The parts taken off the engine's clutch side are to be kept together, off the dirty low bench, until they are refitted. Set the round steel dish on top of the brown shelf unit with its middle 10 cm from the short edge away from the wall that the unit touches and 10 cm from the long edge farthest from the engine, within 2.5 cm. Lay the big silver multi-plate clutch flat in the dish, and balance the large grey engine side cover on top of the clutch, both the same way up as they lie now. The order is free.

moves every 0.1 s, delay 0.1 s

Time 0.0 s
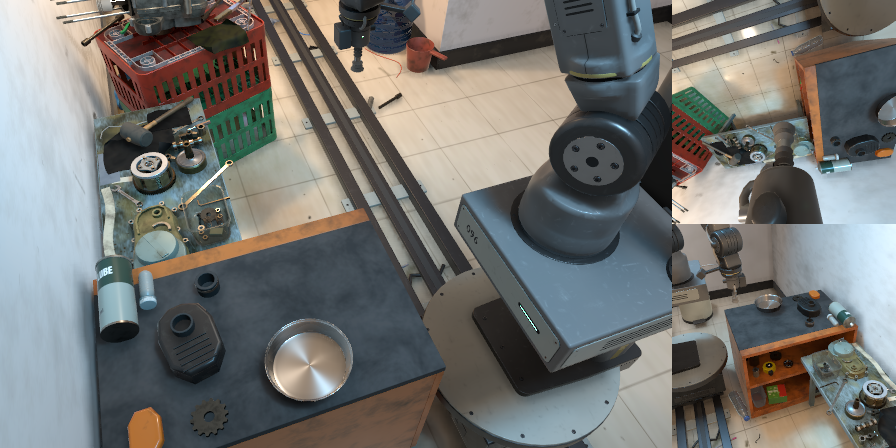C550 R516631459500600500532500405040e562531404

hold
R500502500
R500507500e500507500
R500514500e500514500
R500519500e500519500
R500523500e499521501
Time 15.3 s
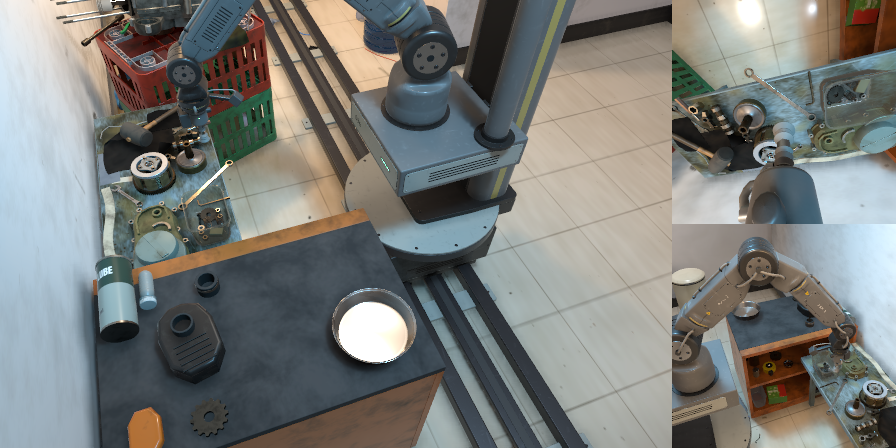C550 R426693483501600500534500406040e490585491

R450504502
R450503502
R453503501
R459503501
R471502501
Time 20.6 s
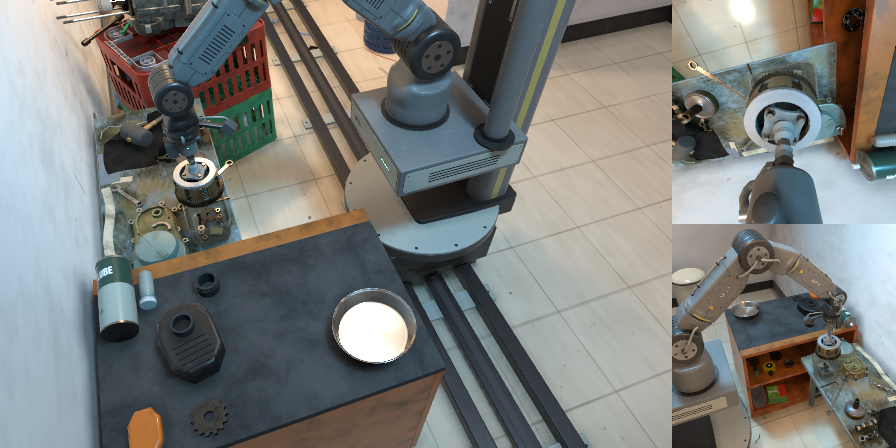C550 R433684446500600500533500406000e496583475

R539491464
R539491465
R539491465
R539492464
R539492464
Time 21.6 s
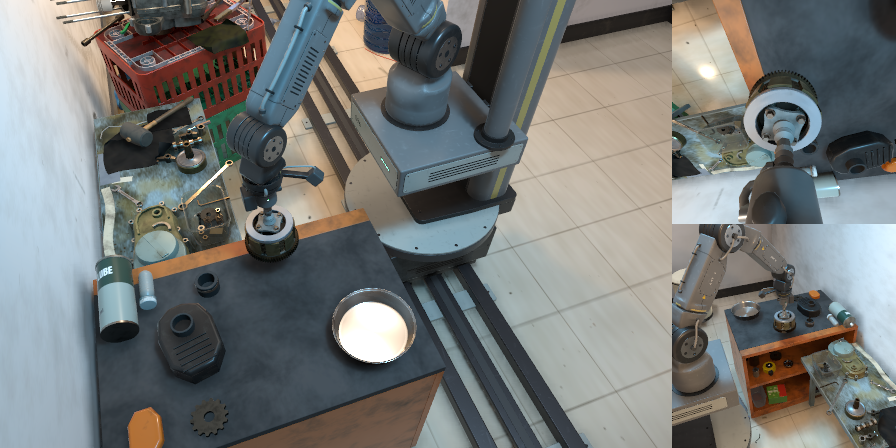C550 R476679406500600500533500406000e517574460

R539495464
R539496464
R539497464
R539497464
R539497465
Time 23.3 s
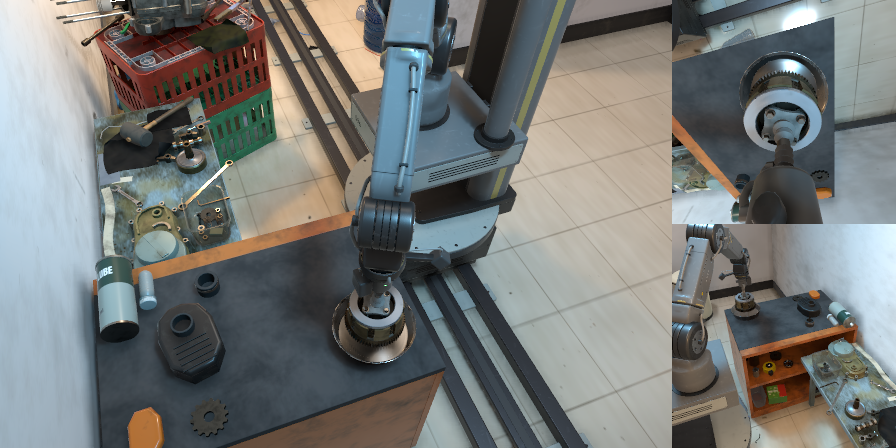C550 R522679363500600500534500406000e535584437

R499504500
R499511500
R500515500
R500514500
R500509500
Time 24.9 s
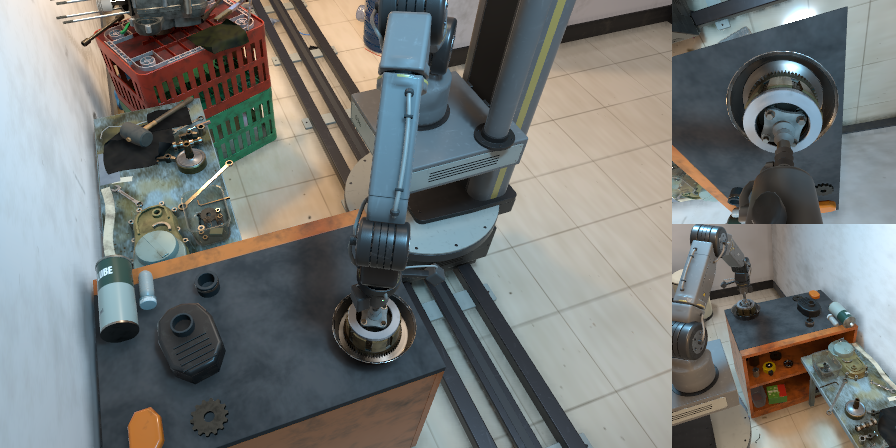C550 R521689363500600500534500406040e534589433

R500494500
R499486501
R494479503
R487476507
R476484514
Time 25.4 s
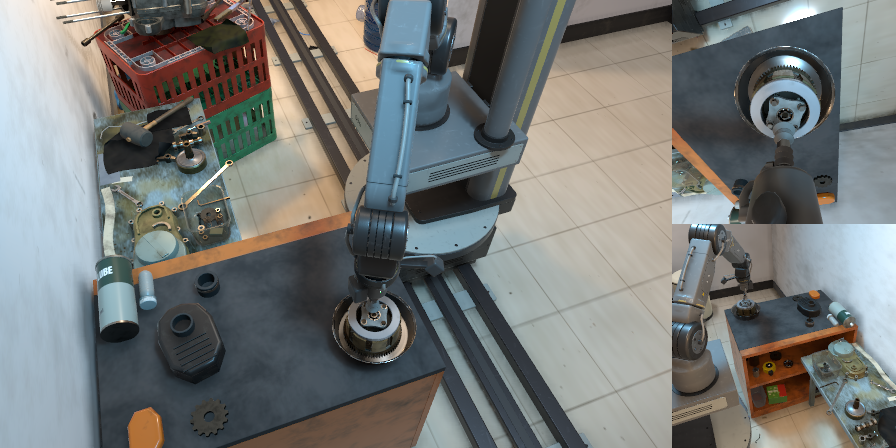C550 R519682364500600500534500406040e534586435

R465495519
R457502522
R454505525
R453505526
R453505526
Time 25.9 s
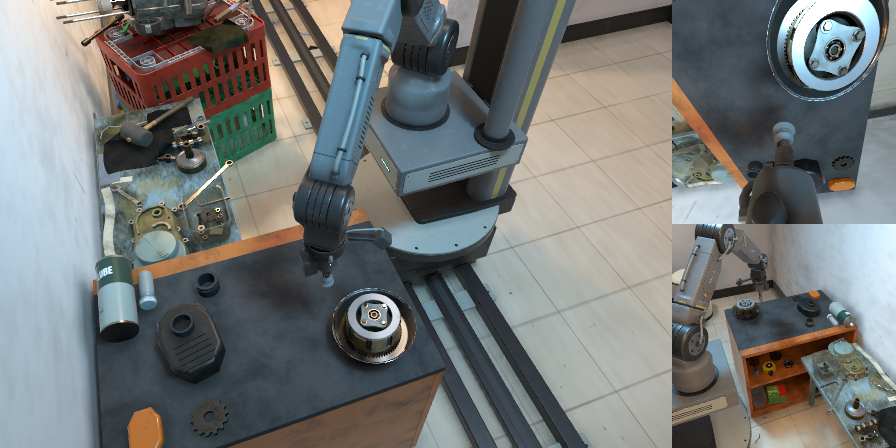C550 R498681376500600500534500406040e526582442

R453506525
R453507525
R452506526
R453506526
R453507525
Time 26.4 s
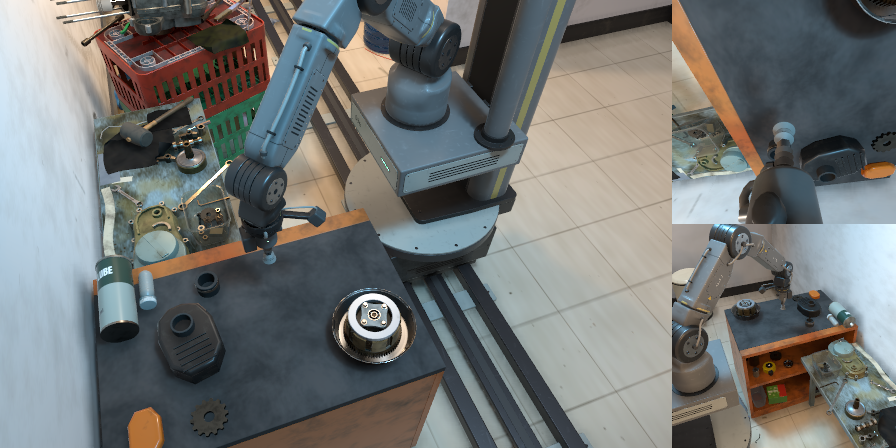C550 R472684391500600500534500406040e514584448

R453508525
R453509526
R454509525
R454509525
R454510525
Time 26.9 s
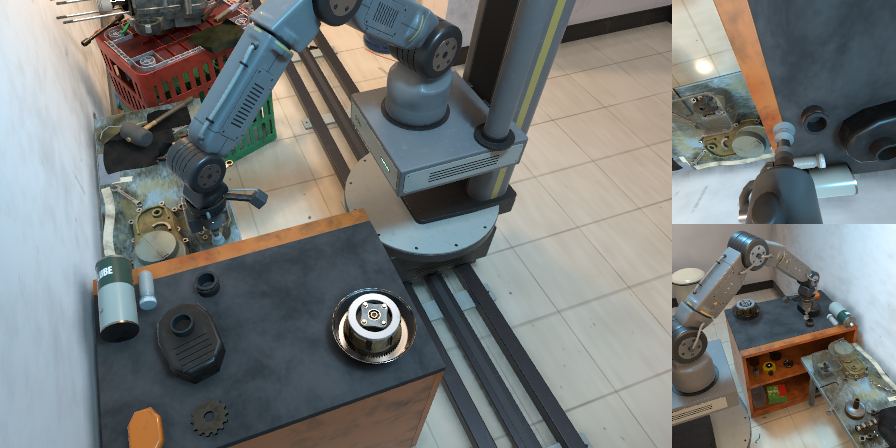C550 R446689405500600500534500406040e501590454

R454511525
R454512525
R454512525
R455513525
R458513523
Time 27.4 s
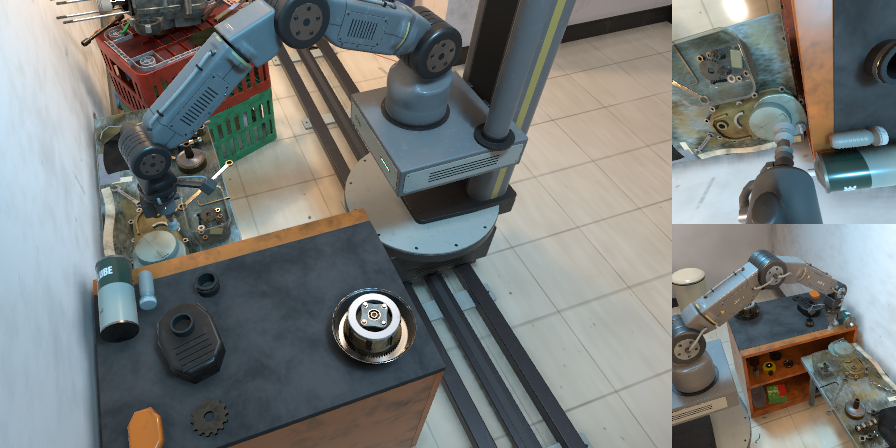C550 R420695419500600500534500406040e487603459

R462511520
R473508514
R484505509
R492502504
hold
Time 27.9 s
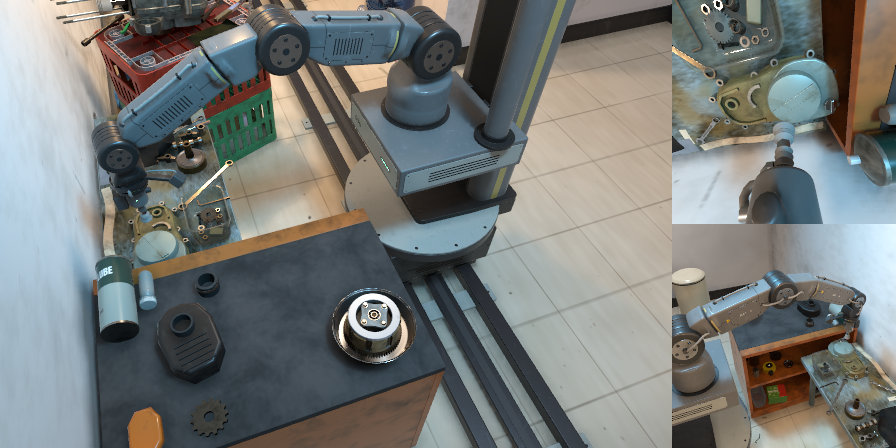C550 R405700428500600500534500406040e479619463

hold
hold
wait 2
R500505500
R501512500500500500460
R501521500
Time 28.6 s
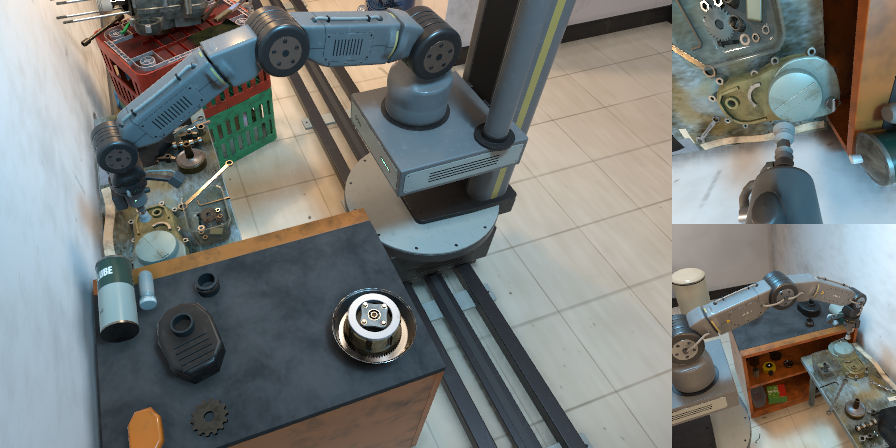C550 R405701428500600500534500406040e479620463

R501527499
R501527499
R500521500
R500515500
R500512500
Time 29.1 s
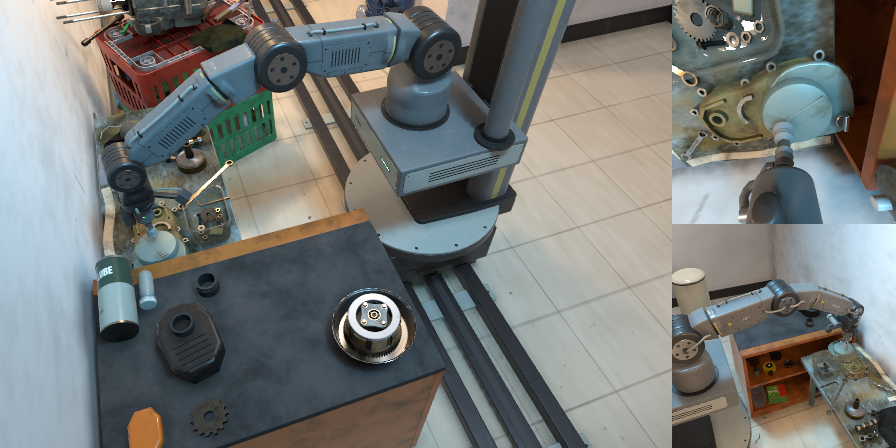C550 R405713428500600500534500406000e477628462

R500510500
R500509500
R500505500
hold
hold
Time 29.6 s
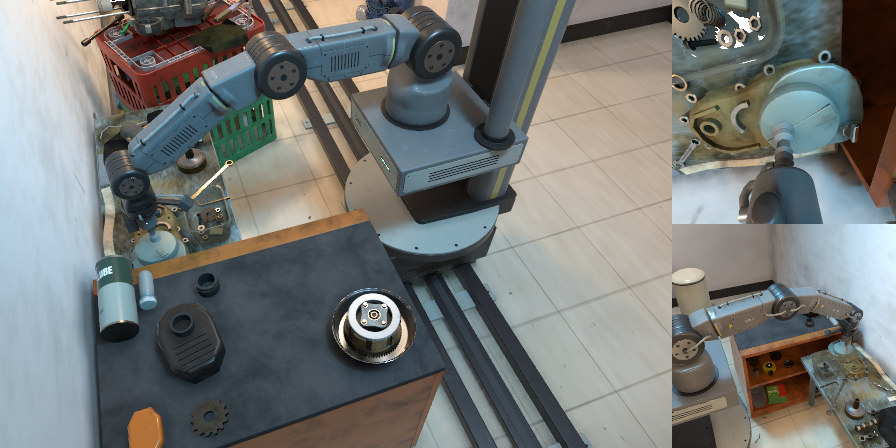C550 R405717428500600500534500406000e477631462

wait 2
R500500500
R500496501
R499487504
R497477508
R496470514
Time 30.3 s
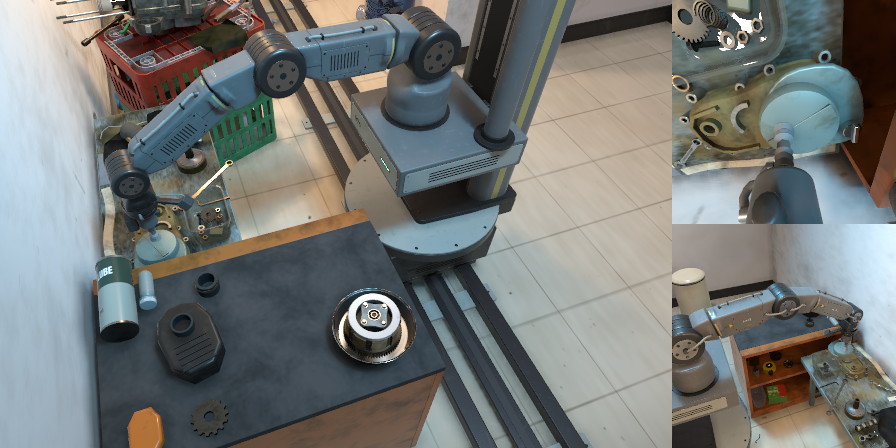C550 R406716428500600500534500406000e477629463

R496467519
R495469519
R496475516
R498484511
R498488507
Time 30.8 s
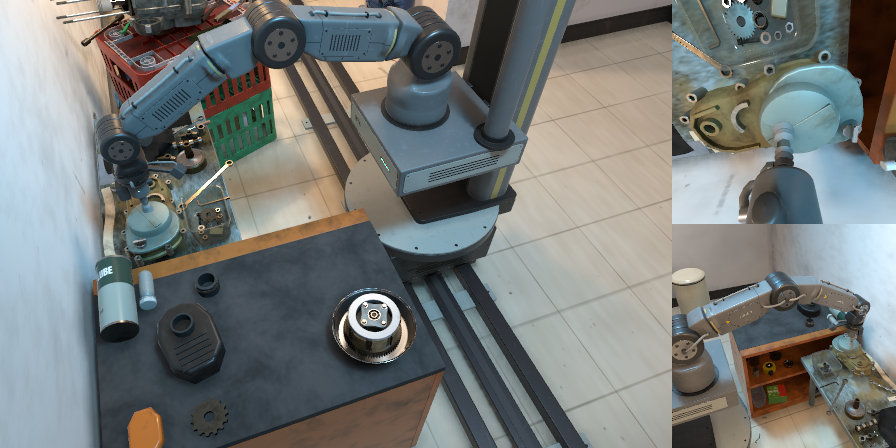C550 R403702437500600500534500406000e477617468

hold
hold
R500497500
hold
R501496500
R505494500
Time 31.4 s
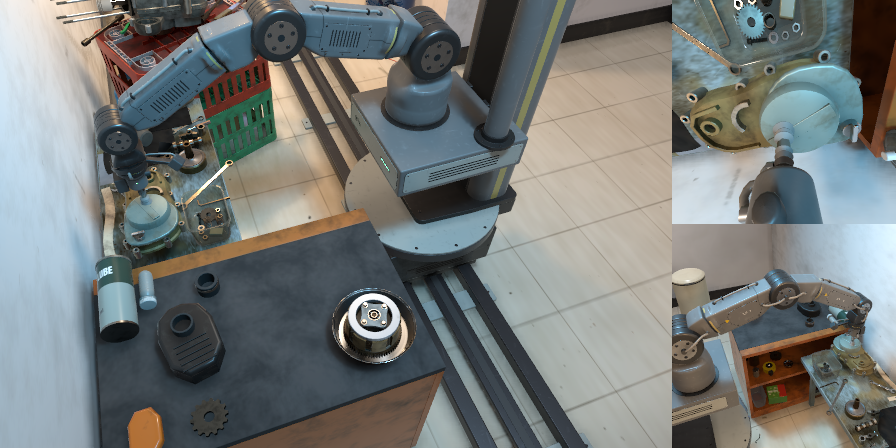C550 R403699439500600500534500406000e478615469

R509491500
R517485500
R525478500
R534471499
R540469498
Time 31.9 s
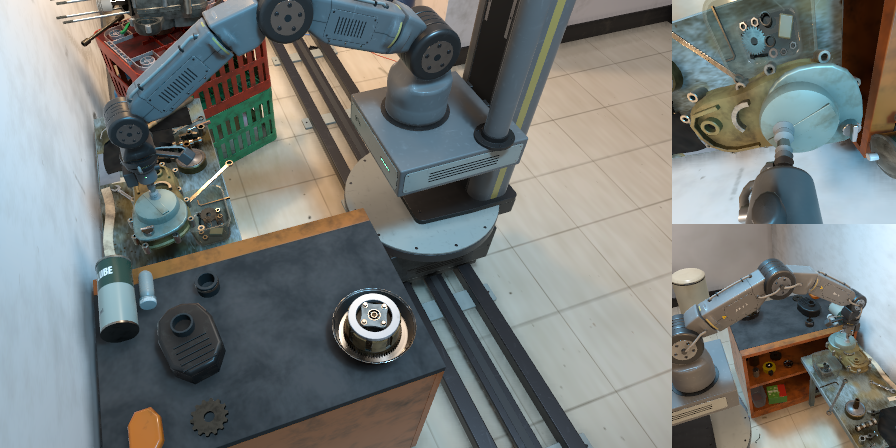C550 R410694439500600500534500406000e482604470

R544469494
R545472488
R546475482
R545479478
R544483474
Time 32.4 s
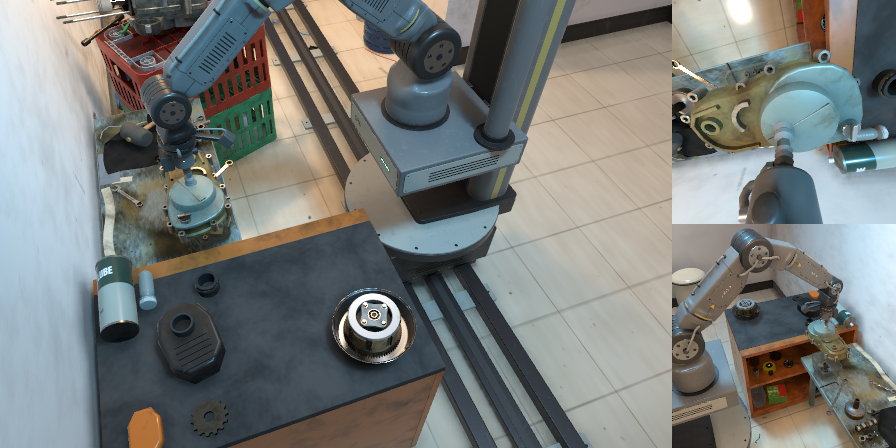C550 R434680434500600500533500406000e498582470

R543487470
R542489467
R541490466
R541491466
R541492467
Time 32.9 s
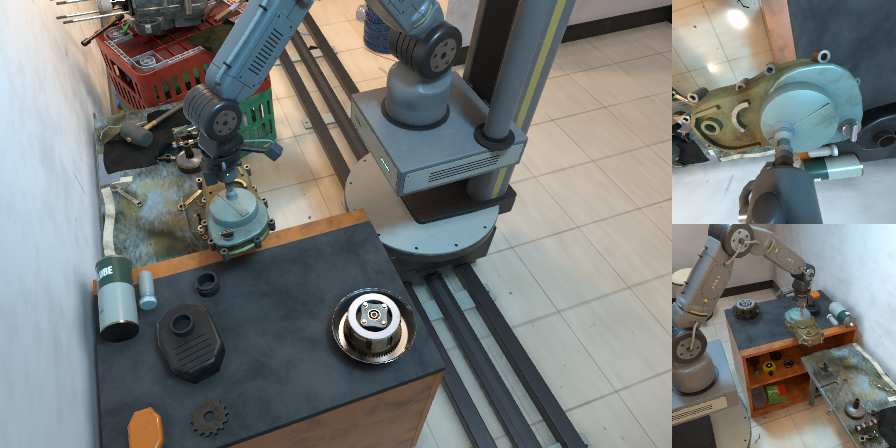C550 R458674417500600500533500406000e511574465

R541494467
R541494466
R541495466
R541496467
R541497467
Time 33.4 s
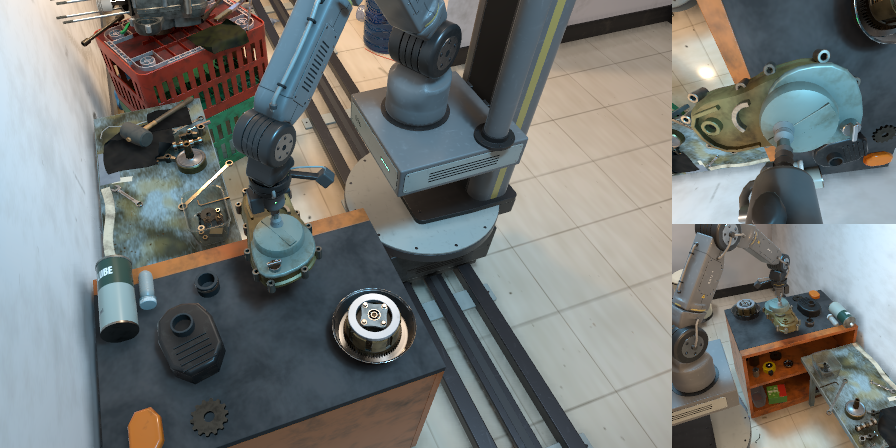C550 R480671398500600500533500406000e521573458

R541497467
R541498467
R541498466
R542498467
R540498468
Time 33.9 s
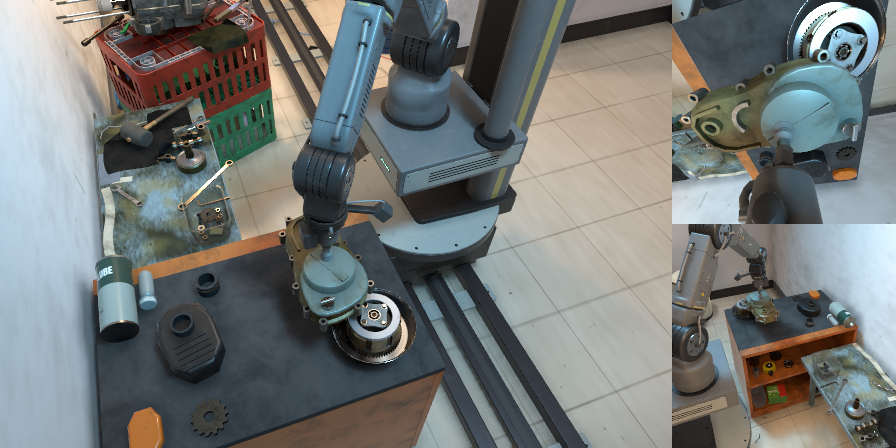C550 R503671379500600500533500406000e528576449

R534498472
R528498478
R519498485
R511498491
R504497496
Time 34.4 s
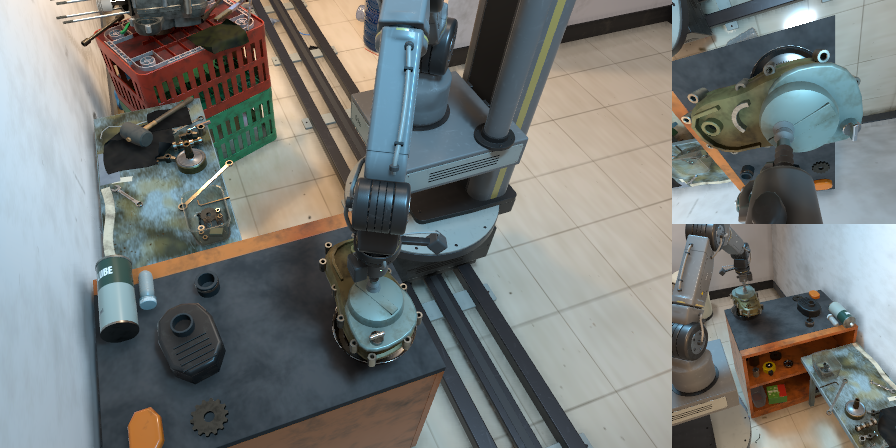C550 R520672365500600500534500406000e534581441

hold
hold
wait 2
R500501500
R500505500
R500510500
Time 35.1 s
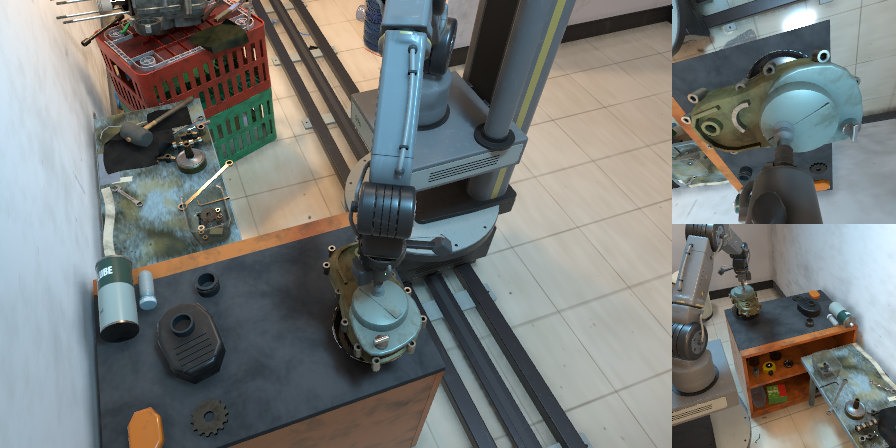C550 R521672364500600500534500406000e534581440

R500512500
R500512500
R500510501
R500508501
R500504500
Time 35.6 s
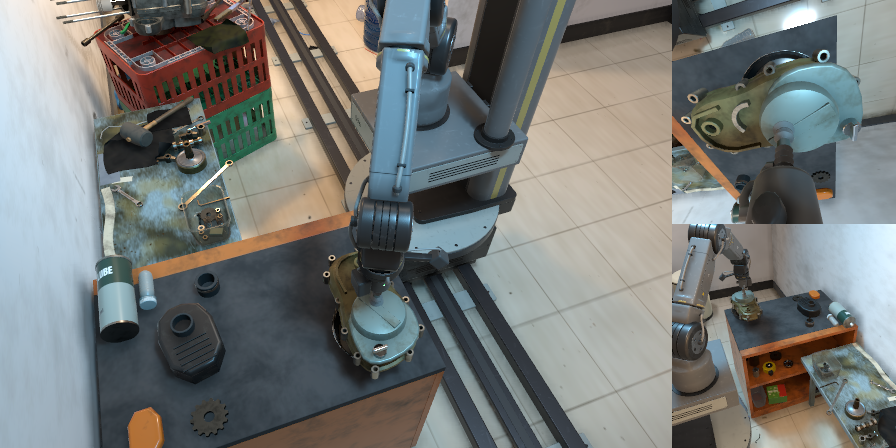C550 R521680364500600500534500406000e533584437

R500501500
hold
hold
R500502500500500500530
hold
hold
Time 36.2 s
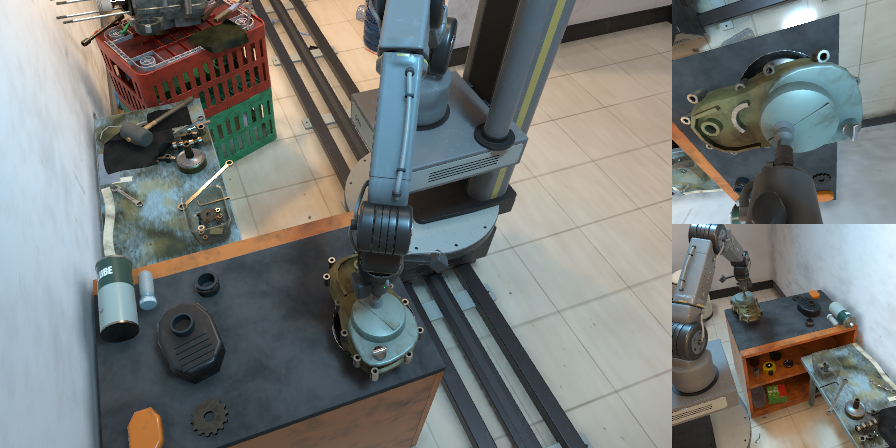C550 R521681364500600500534500406000e533585436

hold
hold
hold
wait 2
R500497500
R500491500
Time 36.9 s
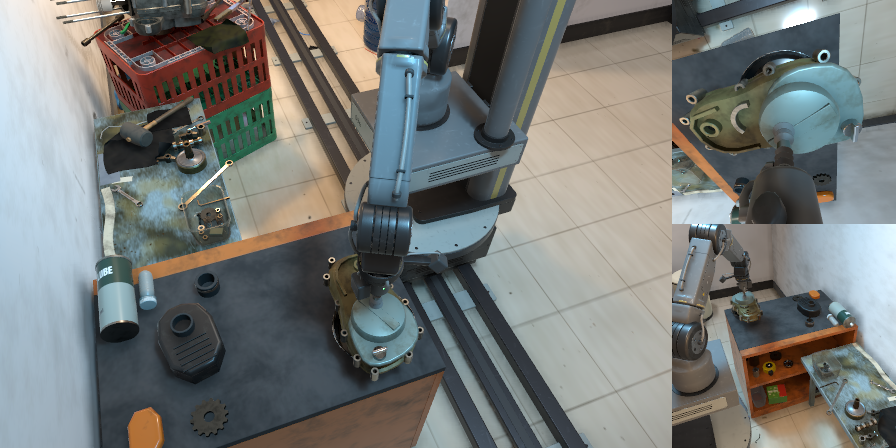C550 R521682364500600500534500406040e533585436

R501480501e498492508
R503467501
R506459502
R510458503
R510465503
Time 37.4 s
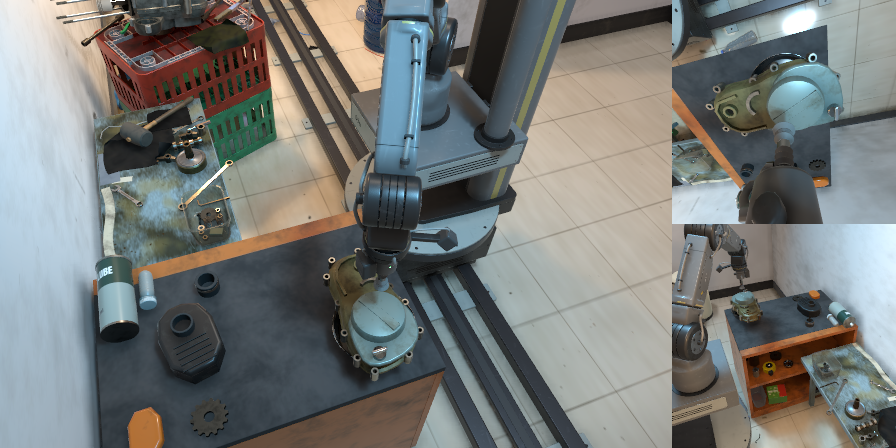C550 R523666364500600500534500406040e534579442

R508477502
R504487501
R502495501
hold
hold
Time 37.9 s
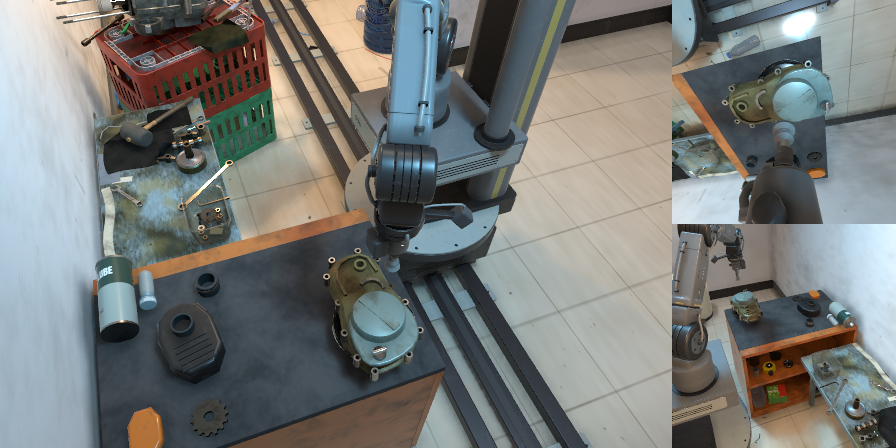C550 R526657365500600500534500406040e537575446

hold
hold
hold
hold
hold
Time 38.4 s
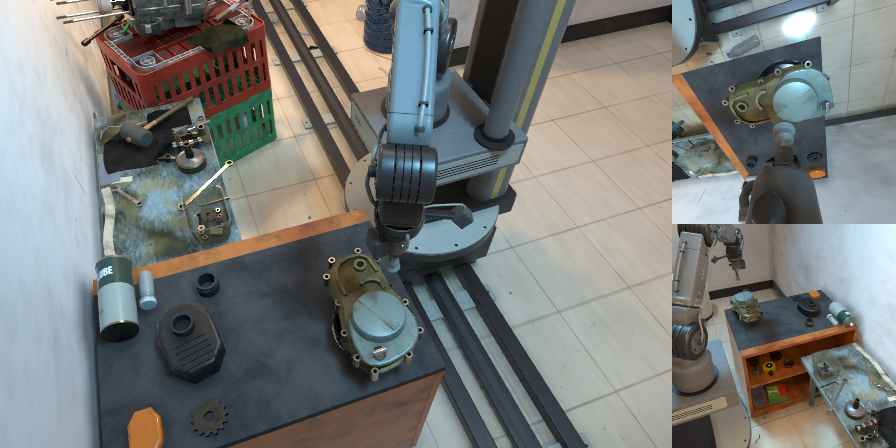C550 R526657365500600500534500406040e537575446

hold
hold
hold
hold
hold
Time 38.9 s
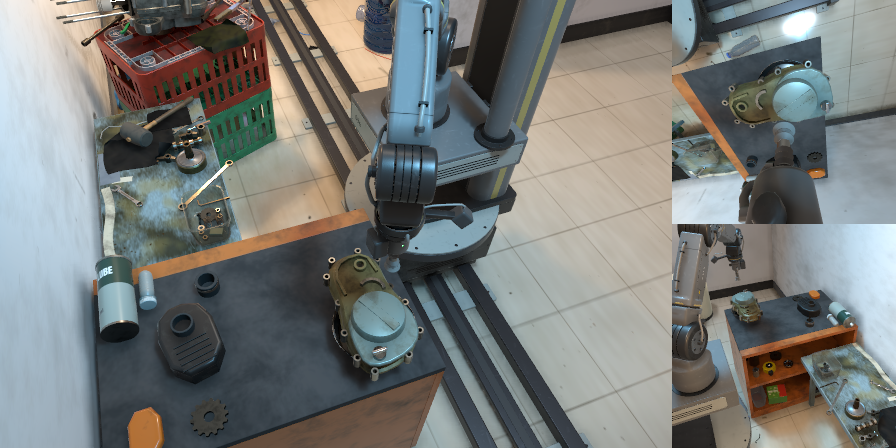C550 R526657365500600500534500406040e537575446

done
